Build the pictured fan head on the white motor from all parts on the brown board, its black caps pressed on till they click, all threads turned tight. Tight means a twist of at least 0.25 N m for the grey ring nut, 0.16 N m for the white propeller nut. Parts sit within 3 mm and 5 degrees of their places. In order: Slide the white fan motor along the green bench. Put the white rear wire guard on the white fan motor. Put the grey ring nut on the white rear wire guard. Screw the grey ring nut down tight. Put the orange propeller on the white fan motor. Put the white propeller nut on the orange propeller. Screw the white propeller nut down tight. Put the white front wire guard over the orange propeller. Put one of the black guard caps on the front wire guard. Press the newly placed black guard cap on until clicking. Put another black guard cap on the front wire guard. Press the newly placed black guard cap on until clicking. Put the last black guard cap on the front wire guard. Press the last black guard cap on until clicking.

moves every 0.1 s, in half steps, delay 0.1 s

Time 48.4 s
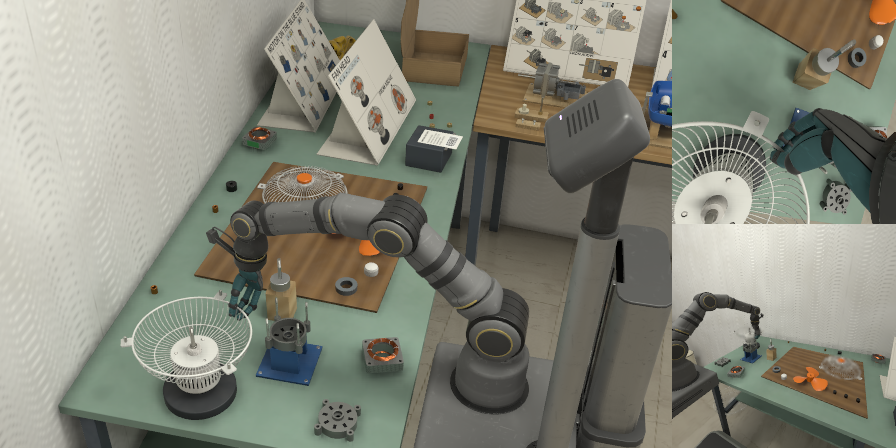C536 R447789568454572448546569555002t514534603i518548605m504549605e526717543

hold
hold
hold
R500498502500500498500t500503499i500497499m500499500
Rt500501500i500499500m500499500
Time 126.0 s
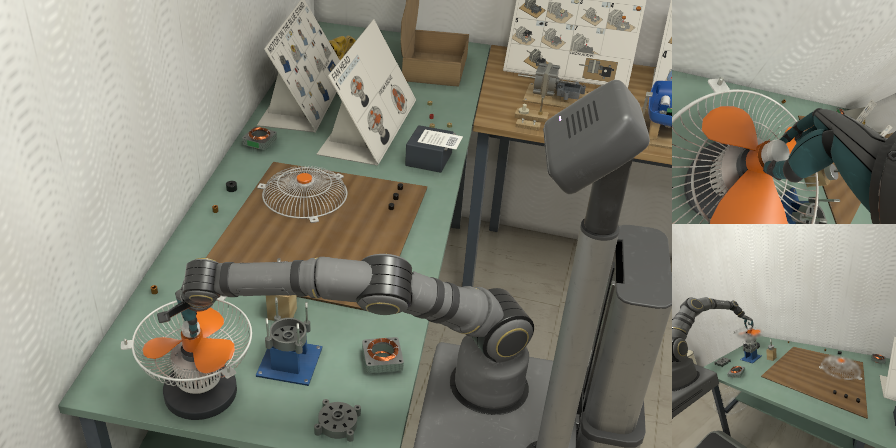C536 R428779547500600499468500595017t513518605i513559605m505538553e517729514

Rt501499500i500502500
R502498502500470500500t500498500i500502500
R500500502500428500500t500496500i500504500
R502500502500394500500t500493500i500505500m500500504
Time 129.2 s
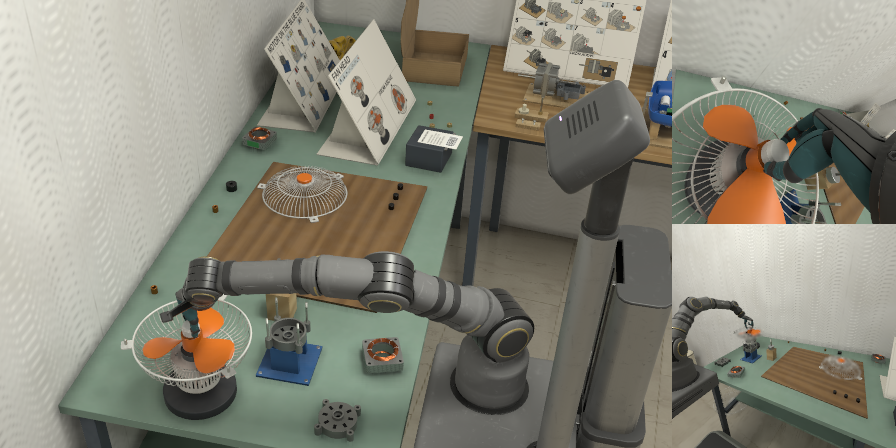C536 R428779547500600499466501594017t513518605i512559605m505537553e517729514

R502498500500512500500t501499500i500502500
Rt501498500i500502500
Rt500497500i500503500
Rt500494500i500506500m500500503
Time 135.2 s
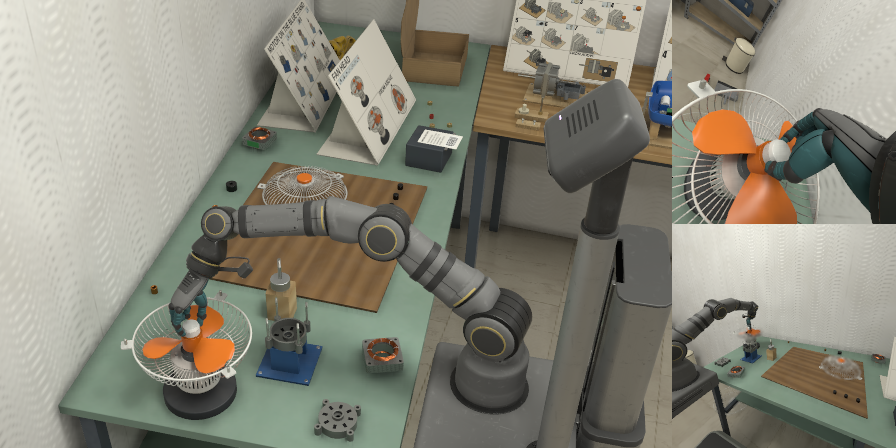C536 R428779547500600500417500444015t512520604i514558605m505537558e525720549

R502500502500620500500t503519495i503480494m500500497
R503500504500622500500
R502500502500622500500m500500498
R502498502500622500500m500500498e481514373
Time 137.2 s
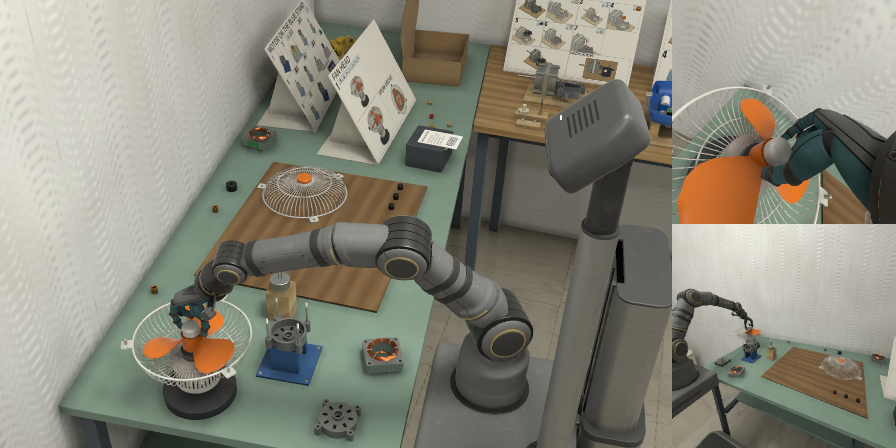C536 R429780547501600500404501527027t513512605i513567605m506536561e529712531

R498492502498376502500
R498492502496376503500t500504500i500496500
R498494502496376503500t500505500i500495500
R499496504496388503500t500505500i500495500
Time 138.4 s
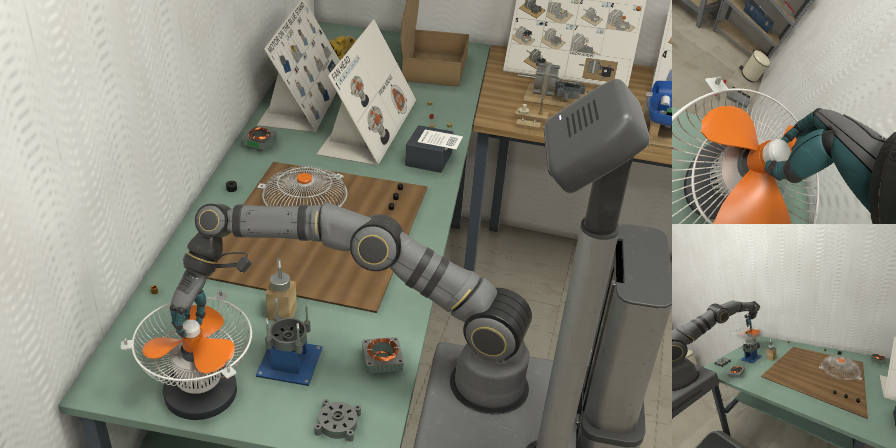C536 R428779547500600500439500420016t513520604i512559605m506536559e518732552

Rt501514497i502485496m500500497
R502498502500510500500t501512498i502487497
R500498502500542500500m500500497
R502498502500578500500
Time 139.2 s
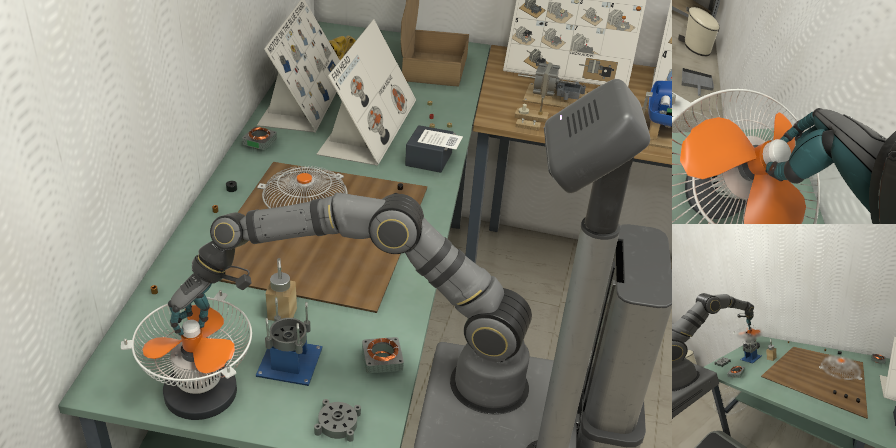C536 R428780547501600500404501472016t511520604i513559605m506537553e528714542

R502500502500622500500t505522493i503476492
R502500502500622500500t504524492i503473490
R500498500502622500500t504527490i503470488
R500496500504622499500i504471488
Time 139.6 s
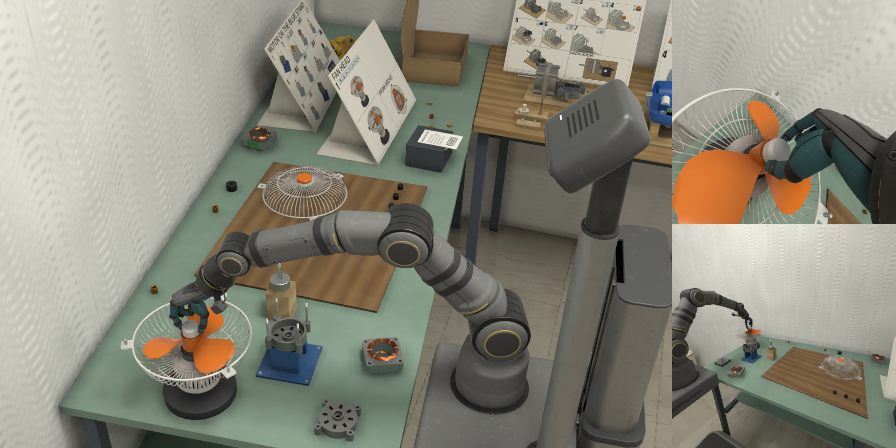C536 R428780547501600498410502543015t513521604i514559605m506538553e527714523

R500496500504624499500t504526490
R500496500504618499500t503520494i501479493
R502498500504586499500t500507499i503493499
R502498500502548500500t499500500i503501501
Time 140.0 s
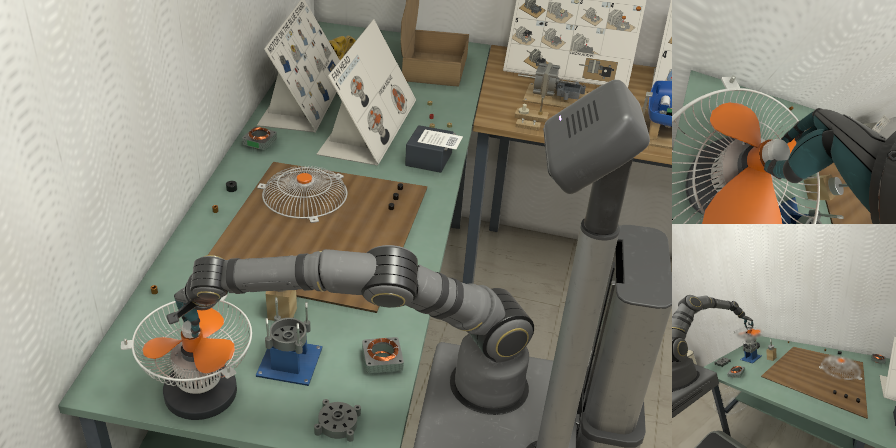C536 R428780547500600499461501592016t513520604i513559605m506538553e518728514

R502498502500520500500t500499499i502501500
R502498502500500500500i501502500
R500498502500462500500t500499500i501502500
R500500502500420500500t500494500i500506500m500500501
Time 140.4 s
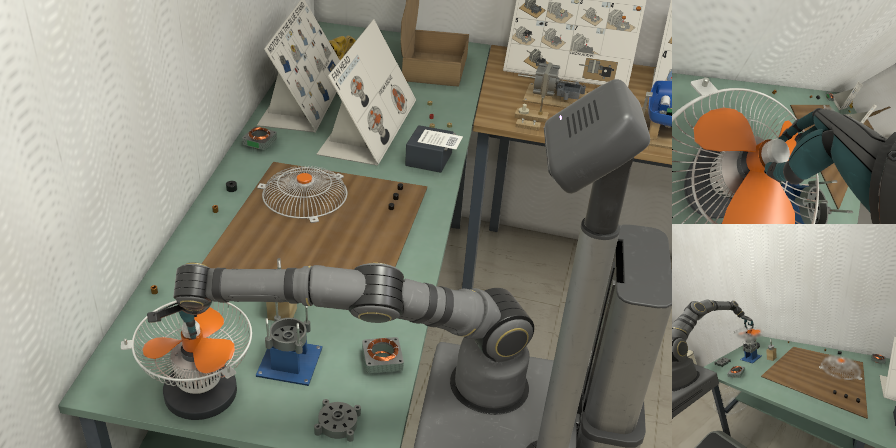C536 R428779547500600500472500596019t512518604i515561605m506538553e517729514

R502500502500392500500t500493501i499506500m500499505
R502500502500380502500t501495501i498504500m500498506
R502500500498378502500i498501500m500499506
R500500500498378502500t500501500m500500505
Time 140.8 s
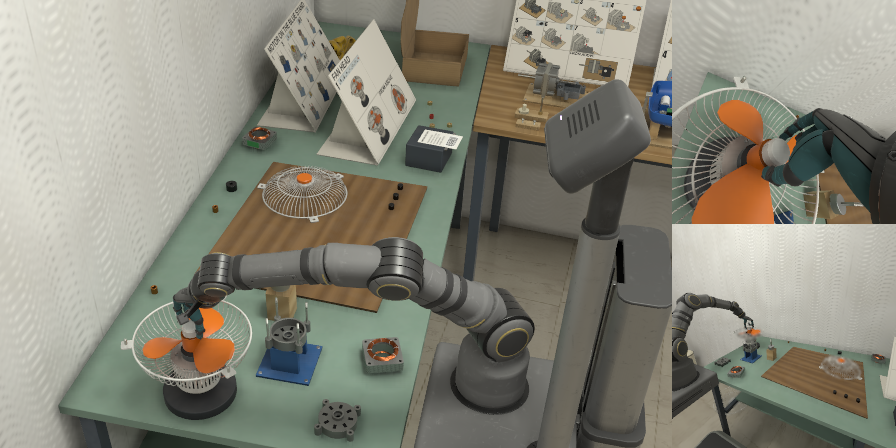C536 R428780547501600500422501562028t513511605i514567606m506536558e527715521

R500498502500378502500t500501500
R498494502500378502500i499500500
R498492502498378502500
R498494502496378503500t500503500i500497500m500500501
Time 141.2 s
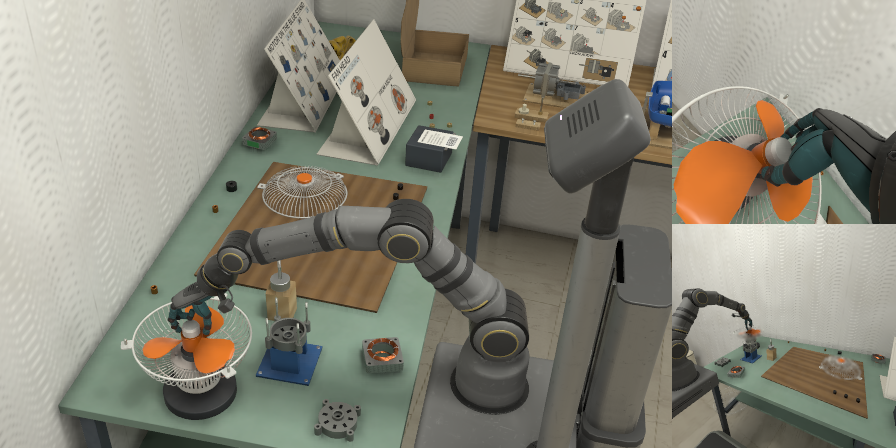C536 R428780547501600501400501494027t513512605i513567605m506536562e528714541

R498494502496376503500t500505500i500495500
R499496504496382503500i500495500
R501498504496414501500t500505500i500495500
R503500506498450500500t500500499i500494500
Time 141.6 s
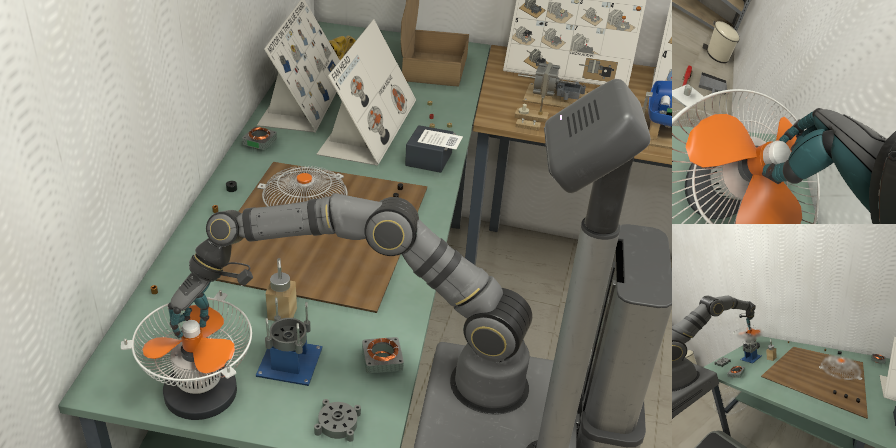C536 R428779546500600501428500430021t513516605i513562606m506536562e520729552

R502500502498480500500t501508498i501492498m500500499
R502500502498498500500t501520495i502481495m500500498
R500500502498534500500t502530490i504472489m500500497
R502498502500572500500t503530489i505470487m500500497e545414477
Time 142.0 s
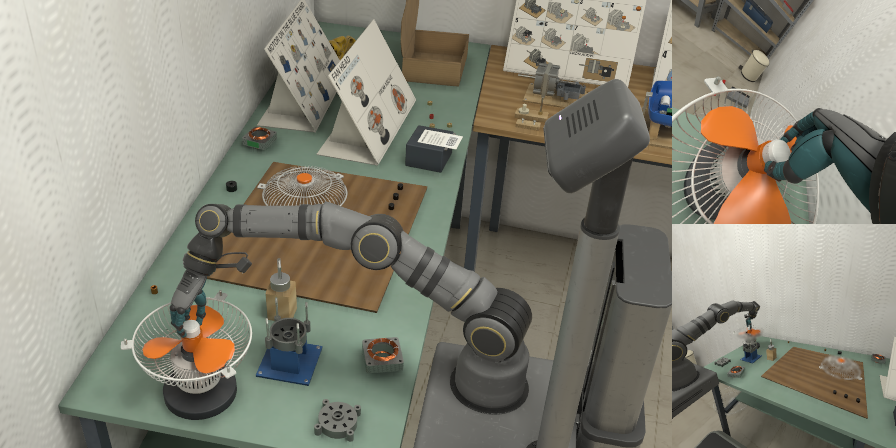C536 R428780547500600500438500422015t513520604i513558605m506536561e519730552

R502498502500602500500m500500497
R502500502500616500500t505528490i503473489m500500497
R502500502500620500500t505526491i504475490
R503500504500622500500t504522493i504479493m500500497
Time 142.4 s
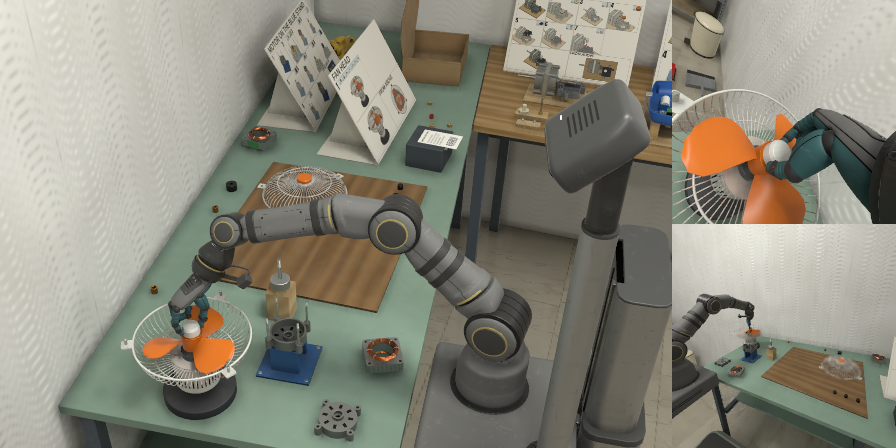C536 R428780547500600500405500469014t512520604i512558605m506536557e528715543

R502500502500622500500t502516495i503483495
R502500502500622500500t501512497i502486496m500500498
R500498502502622500500i501486497m500501498
R500498502502622500500i502484496
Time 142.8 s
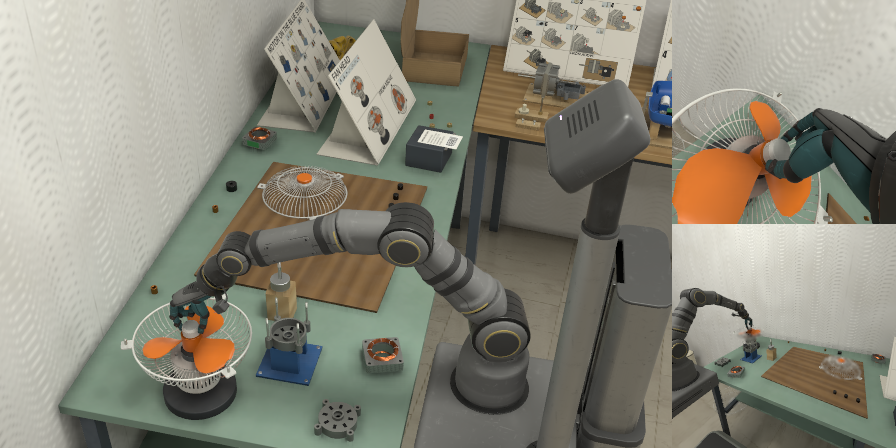C536 R428780547500600498408501540014t513521604i513560605m506537555e527714523

R500496502504622499500t502516496i503480494
R500498502504620499500t502516496i502482495
R502498500504594499500t502507499i500493499
R504498499502558500500t503501500i499502500
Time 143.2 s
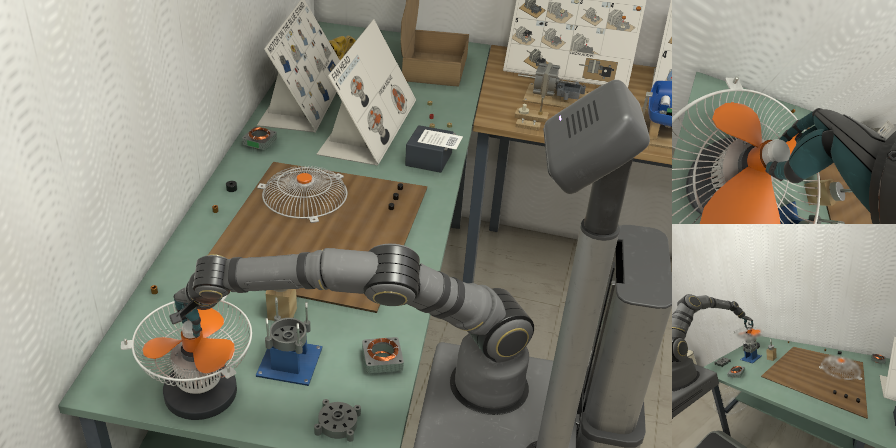C536 R428780547500600499458501591016t509520604i514558605m506537553e518727514

R504498501500526500500t505500500i499502500
R502498502500506500500t505499500i499502500
R498500502500472500500t503498500i499502500
R498500502500432500500t502496500i500504500m500500501
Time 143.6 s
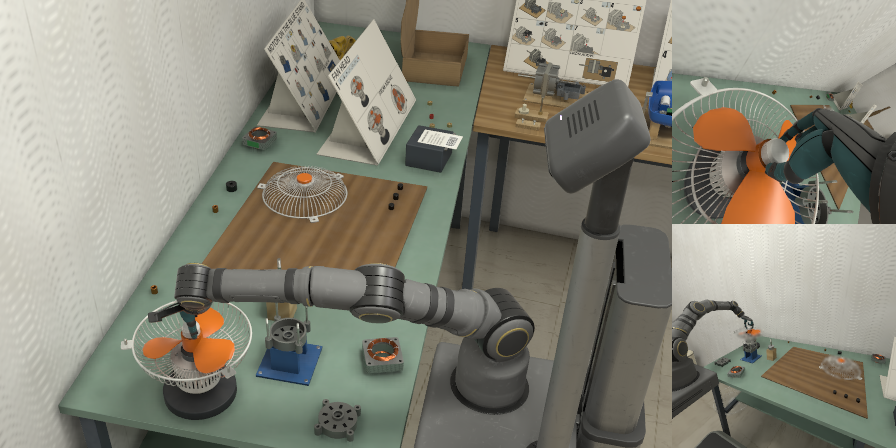C536 R428779547500600500473500596020t512517604i513562606m506537553e517729514

R502500502500402500500t501494500i500505500m500499504
R504500499500388500500t500494500i500503500m500499506
R502500500500384500500t500497500m500499506
R500500502500386500500m500500505
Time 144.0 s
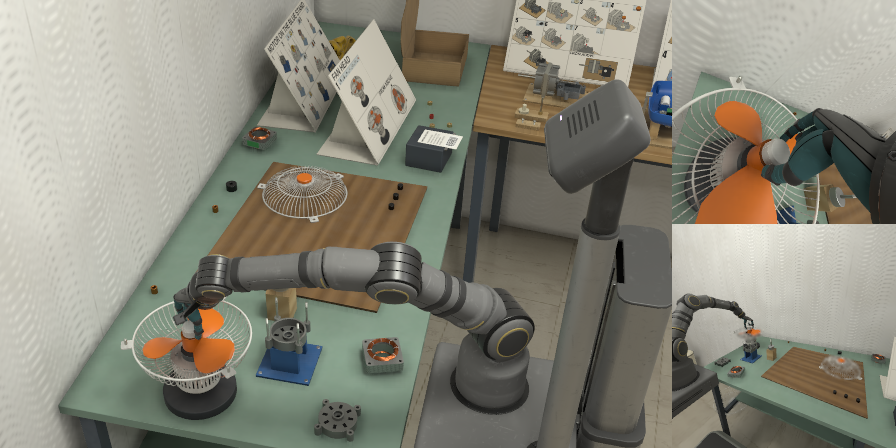C536 R428780547501600500426501567027t513511604i513566606m506536558e526716519

R500496502500412502500t500501500
R500494502498446502500
hold
hold
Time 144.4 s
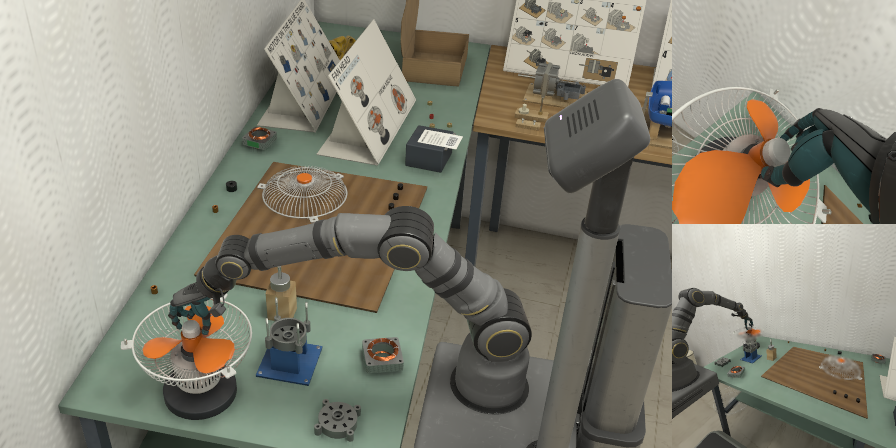C536 R428780547500600500403500525027t513512604i513566606m506536562e529712530

hold
hold
Rt500505500i500495500
hold
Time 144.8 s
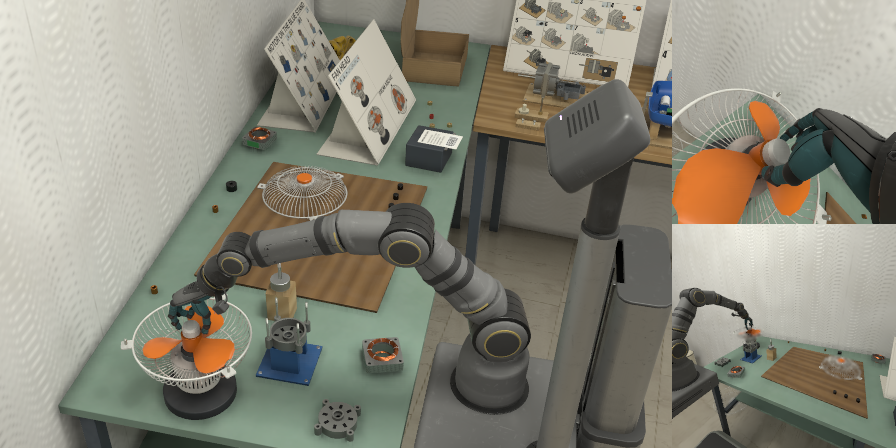C536 R428779547500600500403500524025t513513604i513565606m506536562e529712530

Rt500505500i500494500
Rt500504500i500494500
Rt500504500i500499500
Rt500504500
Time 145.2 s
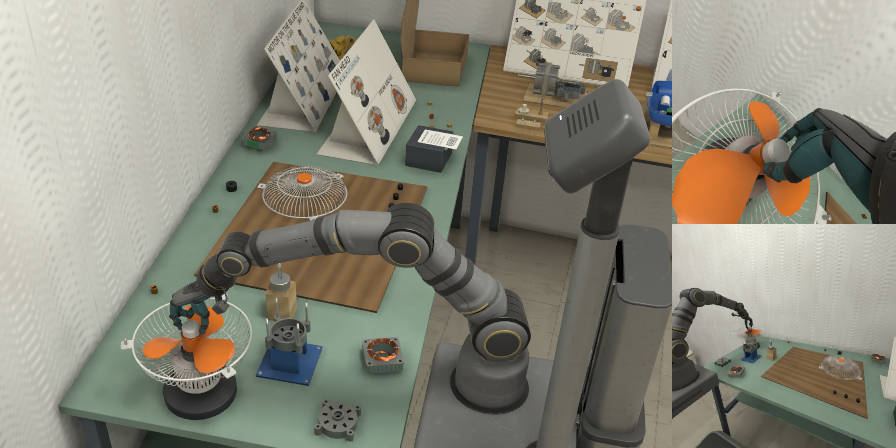C536 R428779547500600499403500524018t513519605i513562606m506536562e529712530

Rt500499500i500497499
Rt500509498i501486497
Rt501521494i503475492m500500498
Rt503531488i505467486m500500497
R502498502500506502500
R502498502500522500500i505468486m500500497
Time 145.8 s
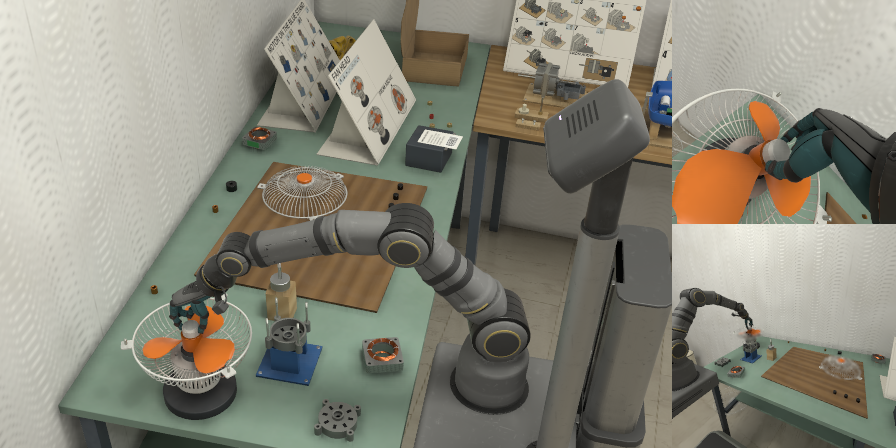C536 R428780547500600499403500524014t512521604i513559605m506536560e529712530

R500498502500538500500
R500498502500548500500m500500497
R502498502500548500500
R502498502500488500500t509530488m500500497
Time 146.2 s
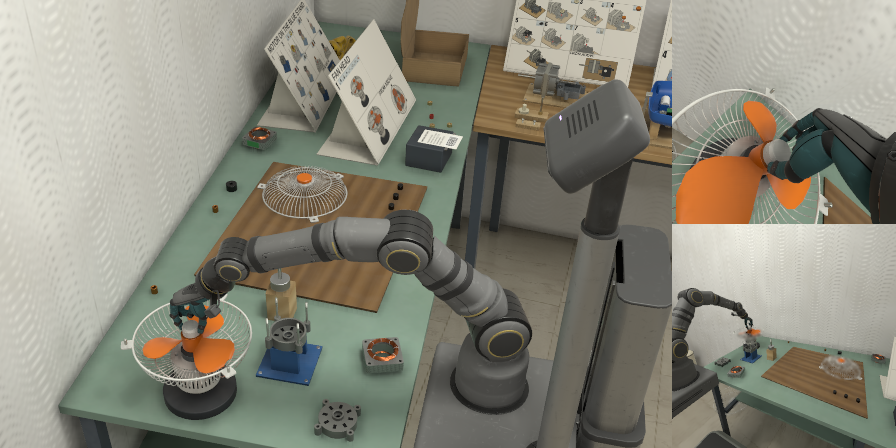C536 R428780546500600499410500544014t508521604i514559605m506537557e528713523

hold
hold
Rt509530488m500501498
hold
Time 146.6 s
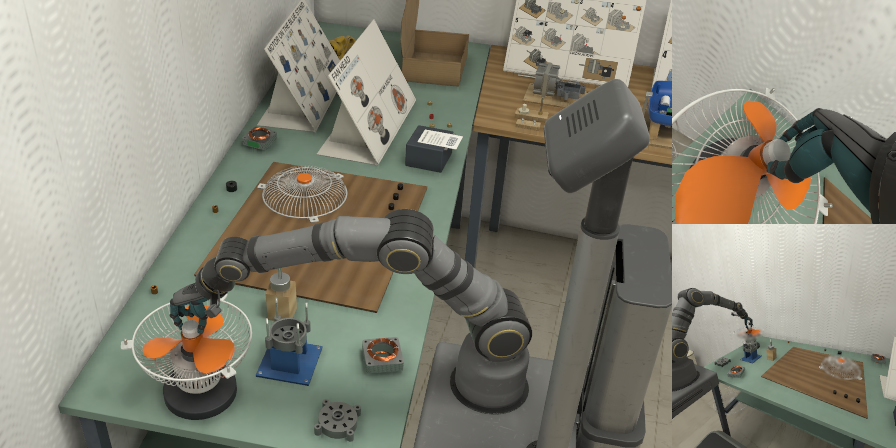C536 R428780547500600499407500536014t510521604i514559605m506537554e528712527

R500500502500502500500
R500500502500510500500
R502498502500516500500
R502498502500522500500t509530487
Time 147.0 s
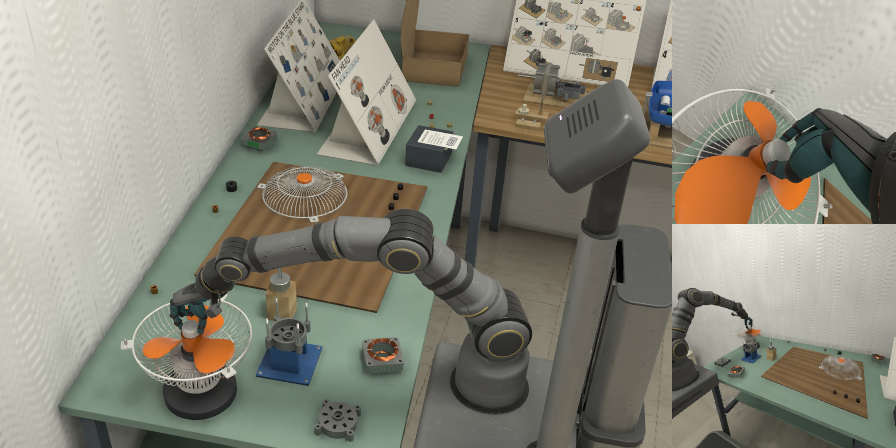C536 R428780547500600499407500538015t510521604i514559605m506538553e528713525

R502498502500522500500
R502498502500522500500
R503498504500520500500t511530488
hold
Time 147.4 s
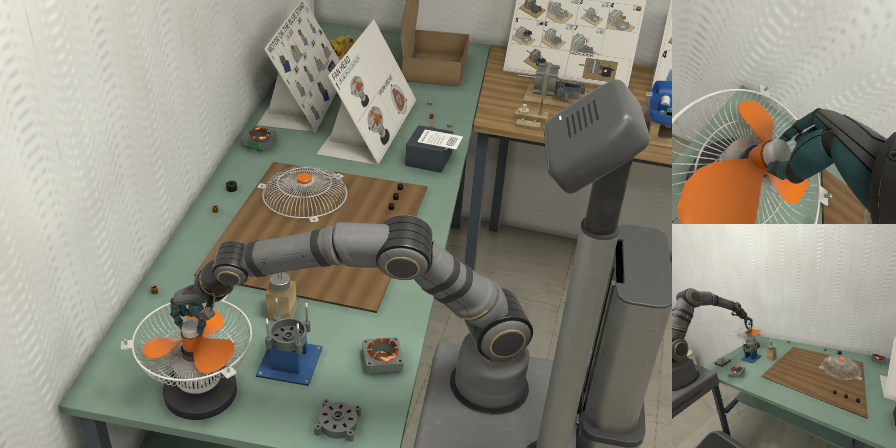C536 R428780547500600499413500549015t509521604i515559605m506538553e527714522

hold
Rt512530487
hold
hold
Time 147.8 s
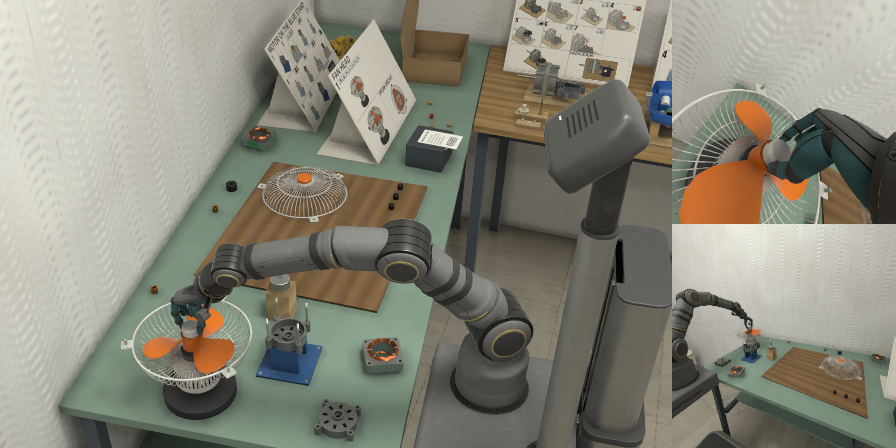C536 R428780547499600499414500552015t510521604i515559605m506538553e527714522

Rt508519494i501480493
R502498502500498500500t501503499i500496499
Rt499499500i500501500
R502498502500496500500t499499500i500501500
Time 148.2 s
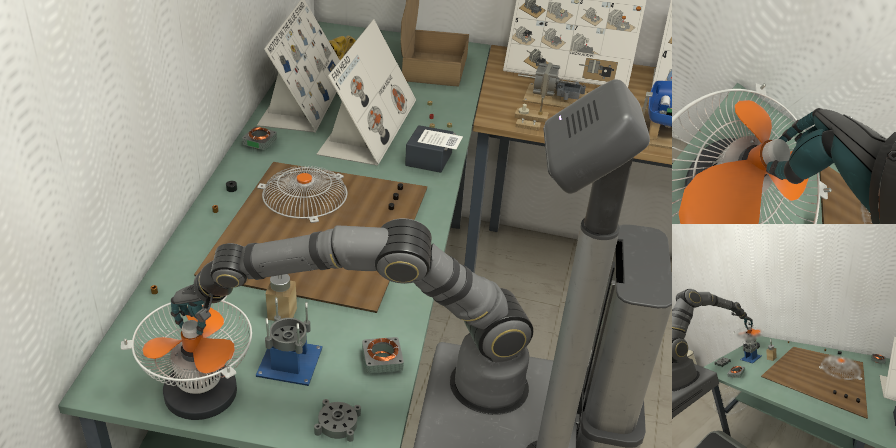C536 R428780547499600500414500551016t510520604i515560606m506538553e527714522

R500498502500496498500t500498500i500501500
R500498502500494500500t500498500i500501500
R500498502500494500500t501492500i500507500m500499503
R500498502500494500500t502493500i499507499m500499506
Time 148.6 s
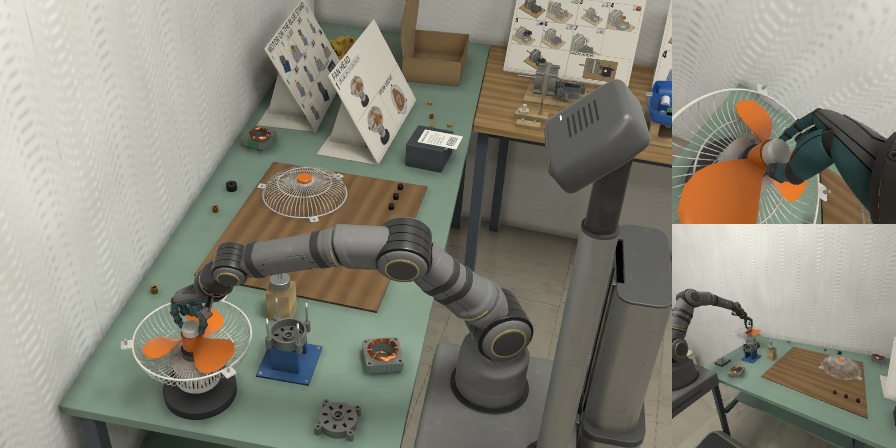C536 R428779547500600500413500549020t510517604i515562606m506538553e528713523

Ri498504500m500499507
R500498500t502499501i498500500
Rm499500504
hold
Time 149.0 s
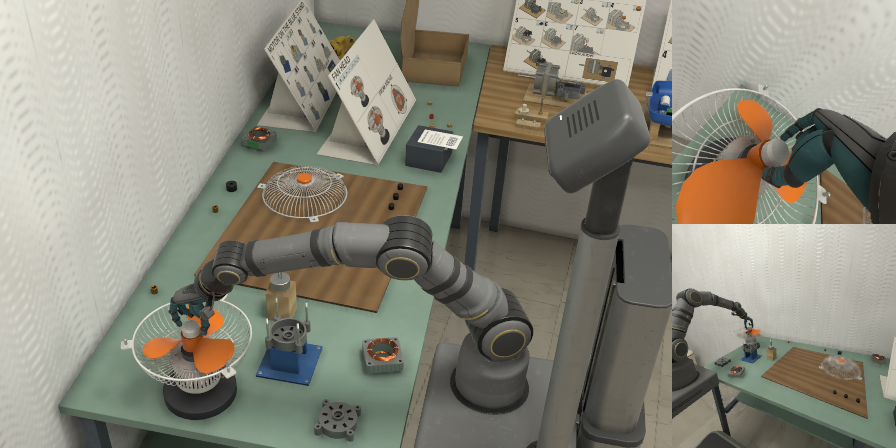C536 R428779547500600500412500547028t512511604i513568606m506536560e528713523

Ri500499500
R500496502
R500476502
R503454508498500500500t500497500i500503500
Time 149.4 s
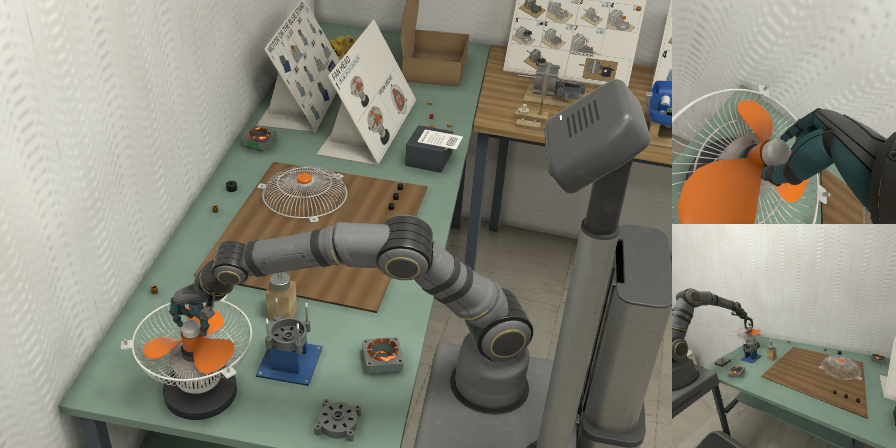C536 R428778547500600500412500547027t512512605i513567606m505536562e528713523

R513440532494504503500t500493500i500507500
R526442565489510506500
R542460605481516511500
R554480632478520513500
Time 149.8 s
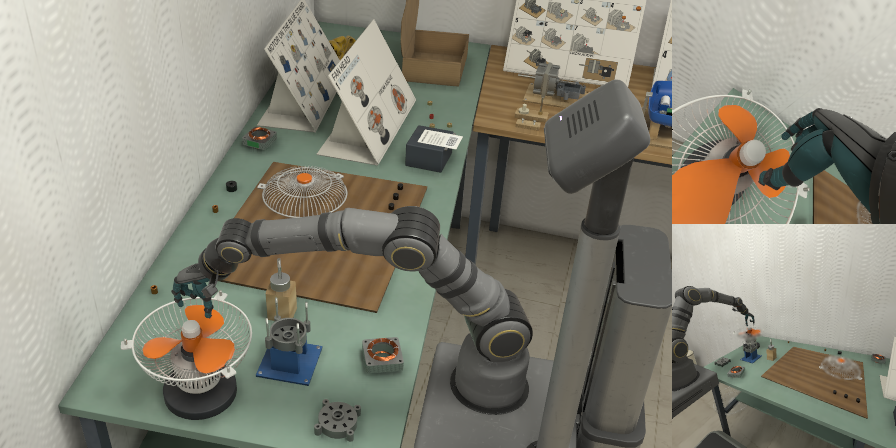C536 R432769555497600494414500551036t512506605i513573606m505536562e532709528

R560496647476520516500
R561500651476522518500
R560500649476522518500
R557500641478522517500
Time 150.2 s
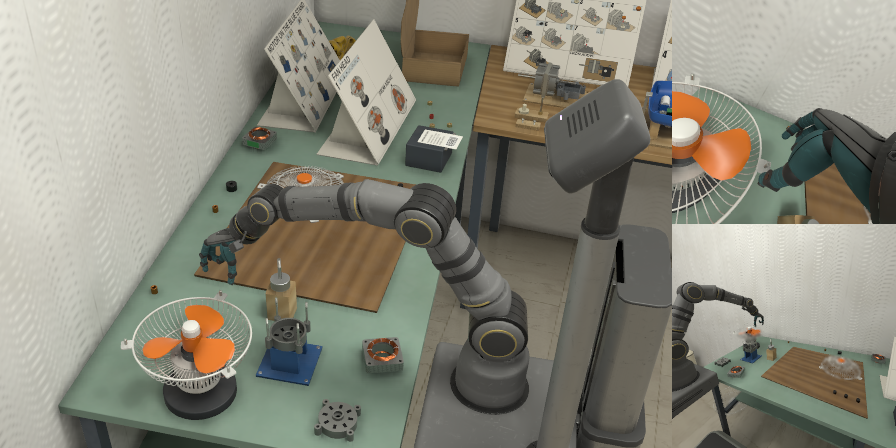C536 R442768580485597481421500561037t512505605i513573606m505536562e538706539

R550500620482518515500
R540502593486514512500
R525500557491508507500
hold
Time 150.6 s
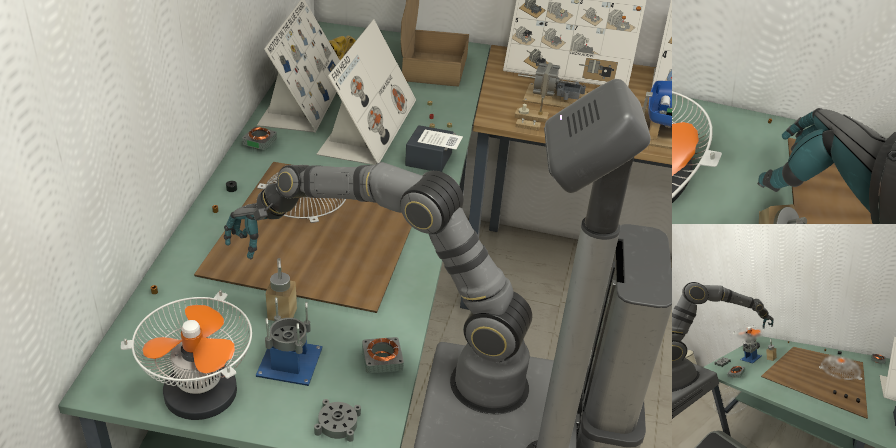C536 R449768598476593473427500568037t512505605i513573606m505536562e541707548

hold
hold
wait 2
B500497500
B500490500
